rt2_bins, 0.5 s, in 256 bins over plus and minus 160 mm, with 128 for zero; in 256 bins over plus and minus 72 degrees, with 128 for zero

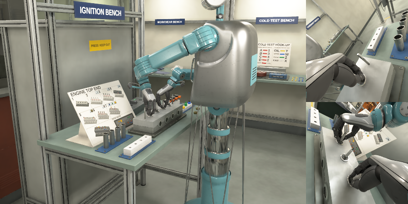R 365 -24 106, -1 0 -100, 80 60 -1, 6, tips 14 35 124, 24 57 125, 6 55 125. L 366 151 108, 0 0 -100, 88 -47 -1, 0, tips 22 -43 123, 23 -53 125, 6 -57 125. Base. Camera -393 1513 572, 46 -85 -25, -88 -47 0

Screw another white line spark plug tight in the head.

0 126 128 128 128 127 30 255 130 132 126 127 125 127 128 124 126 128 128 128 128 128 128 255 128 128 128 128 128 128 128 128 128 128 128 128
